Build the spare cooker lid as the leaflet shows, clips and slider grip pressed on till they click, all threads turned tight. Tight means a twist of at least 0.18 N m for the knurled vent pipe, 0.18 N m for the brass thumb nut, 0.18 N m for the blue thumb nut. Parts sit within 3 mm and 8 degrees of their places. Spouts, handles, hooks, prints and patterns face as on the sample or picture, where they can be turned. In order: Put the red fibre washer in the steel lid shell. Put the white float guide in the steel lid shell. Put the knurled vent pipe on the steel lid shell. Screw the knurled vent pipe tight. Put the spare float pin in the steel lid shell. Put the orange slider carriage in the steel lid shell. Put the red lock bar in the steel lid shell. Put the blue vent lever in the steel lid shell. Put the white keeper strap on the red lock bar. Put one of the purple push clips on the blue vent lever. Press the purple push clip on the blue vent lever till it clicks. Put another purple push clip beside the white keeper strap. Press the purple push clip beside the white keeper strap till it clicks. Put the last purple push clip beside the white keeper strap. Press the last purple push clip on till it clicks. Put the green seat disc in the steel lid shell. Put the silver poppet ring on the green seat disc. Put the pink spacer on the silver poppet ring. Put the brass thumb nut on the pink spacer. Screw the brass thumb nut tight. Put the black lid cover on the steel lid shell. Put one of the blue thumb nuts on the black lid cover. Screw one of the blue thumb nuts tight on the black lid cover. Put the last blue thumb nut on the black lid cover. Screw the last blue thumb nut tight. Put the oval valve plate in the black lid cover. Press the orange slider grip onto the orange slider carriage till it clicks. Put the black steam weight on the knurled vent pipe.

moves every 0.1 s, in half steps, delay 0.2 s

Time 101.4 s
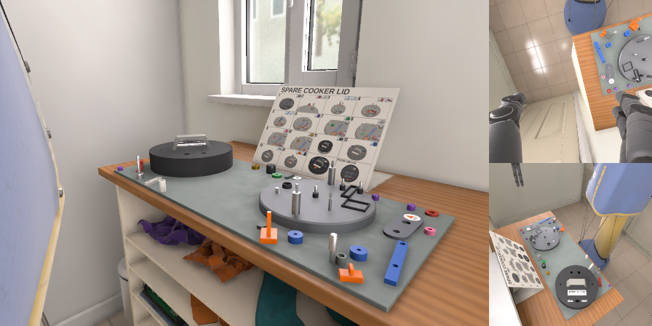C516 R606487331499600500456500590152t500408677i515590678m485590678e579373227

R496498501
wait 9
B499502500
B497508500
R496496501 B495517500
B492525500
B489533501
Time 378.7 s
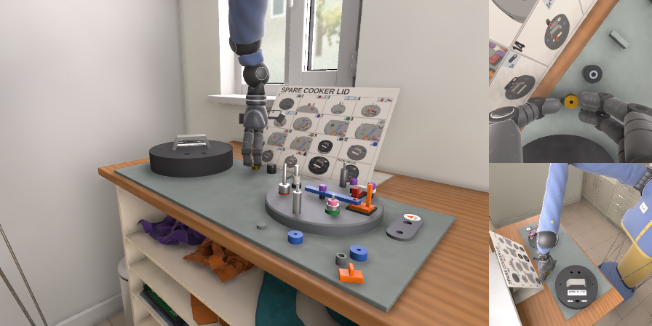C516 R510566472499600498480498402028t500474659i515524660m485524660e506420381

hold
hold
hold
hold
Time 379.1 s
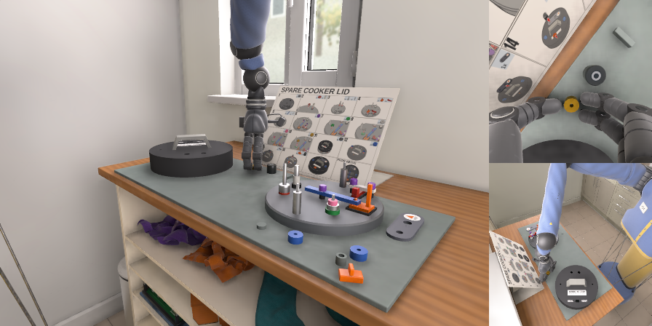C516 R510568472499600498480497402028t500474659i515524660m485524660e508423380

hold
R499498501
hold
R497498500
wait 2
Rt500505500i500495500m500495500
hold
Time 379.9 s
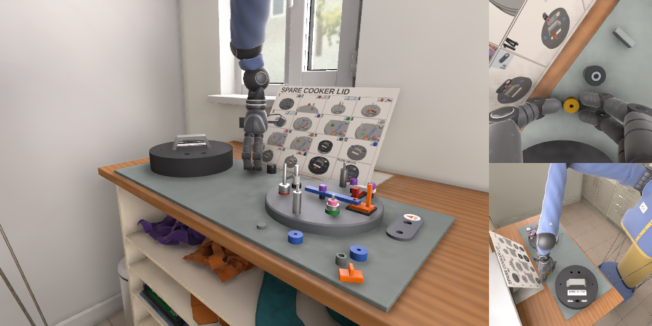C516 R510568472499600498480497402028t500474659i515524660m485524660e508424380

Rt500505500i500495500m500495500
Rt500503500i500495500m500495500
Rt500503500i500495500m500495500
Rt500503500i500495500m500495500
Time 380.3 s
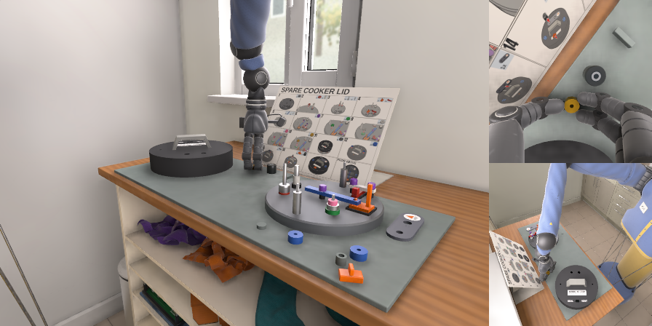C516 R510568472499600498480497402018t500479659i515520660m485520660e508424380

Rt500499499i500499500m500499500
Rt500501498i500499499m500499499
Rt500503497i500498498m500498498
hold
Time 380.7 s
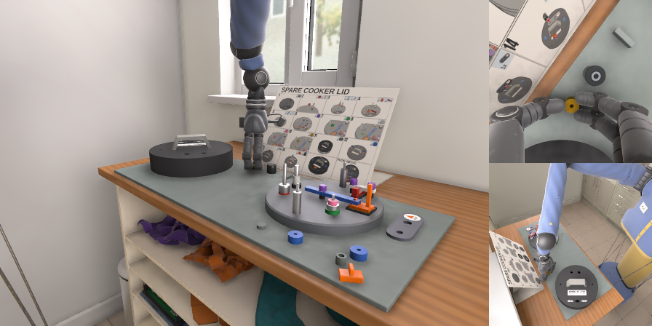C516 R510568472499600498480497402015t500479659i515517660m485517661e508423380

Rt500504499m500497499
Ri500498499
hold
Ri500497499
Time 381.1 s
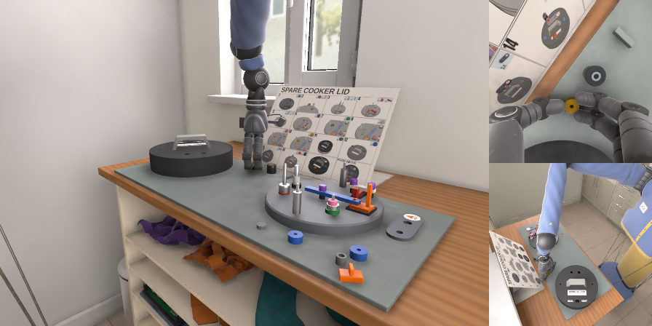C516 R510568472499600498480497402013t500481658i515516660m485516660e508424380

hold
R499494501
R497482500
R499464496500498500500
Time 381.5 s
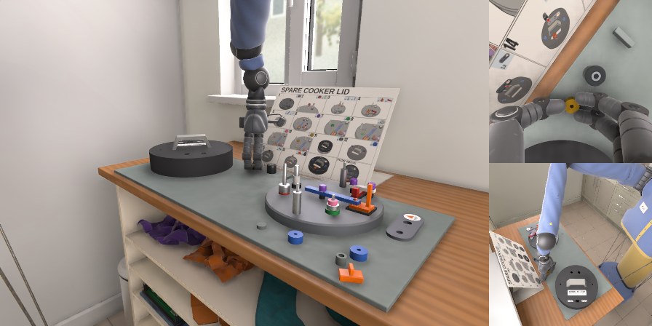C516 R510568472499600498480497402013t500481658i515516660m485516660e508423380

R503442486500492500500
R511430468500484500500
R523434434500470500500
R534450402500458500500e508440418
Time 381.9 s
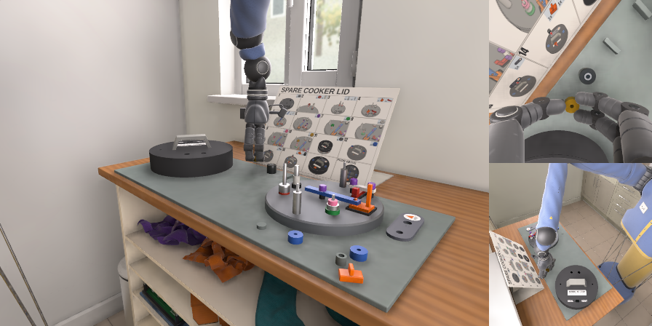C516 R512559469500600498484498401013t500481658i515516660m485516660e508419377

R541466384499452501500
R544474381499452501500
R546480380497452500500
R544480378499450499500e501462405
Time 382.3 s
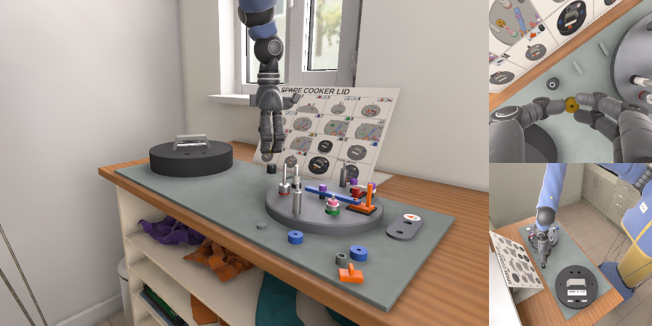C516 R519550448500600498516498401013t500481658i515516660m485516660e509405359

R543480379500452500500e497462407
R542478378499452501500
R543478377497452500500
R544480378497452500500
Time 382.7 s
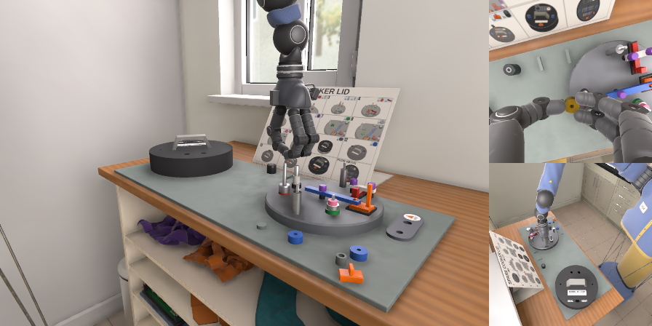C516 R529546421501600499550498413013t500481658i515516660m485516660e509396337

R544484381497452500500
R541492389499454499500e494500409
R532512412499462499500e511536413
R522532436497474500500e526568426
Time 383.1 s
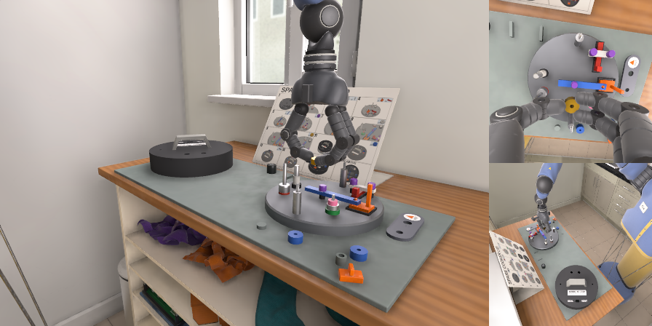C516 R539543395502600499578498437013t500481658i515516660m485516660e507390315

R512542466497486500500e531574454
R503538492e526562475
R497522503e520548486
R494508503t500502500m500496498e513536488
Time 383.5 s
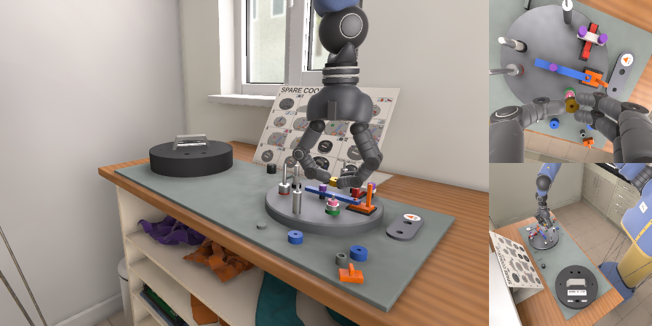C516 R544550383502600499587498451013t500481658i515516660m485516660e510400299

R496502501e510530488
Re509526489
hold
R497498500
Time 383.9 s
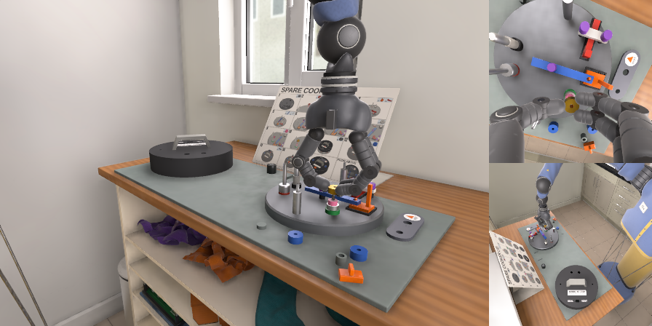C516 R544553383502600498587497451013t500480659i515516660m485516660e513408296

hold
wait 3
R497498503
R497500503e506520492
R497500503e509530489
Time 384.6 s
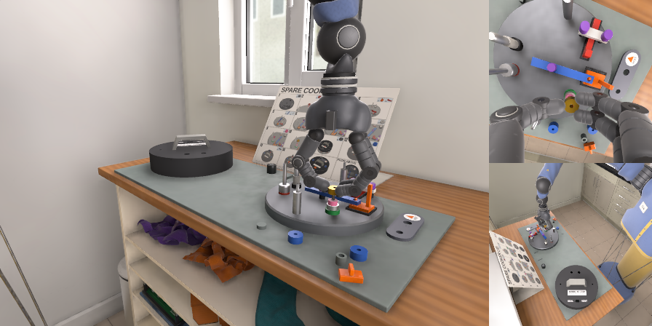C516 R544553383502600498587497451013t500480659i515516660m485516660e513409295

R497502500e509530486
R496502498e507528487
R494500500e506528486
R496502501e507530487
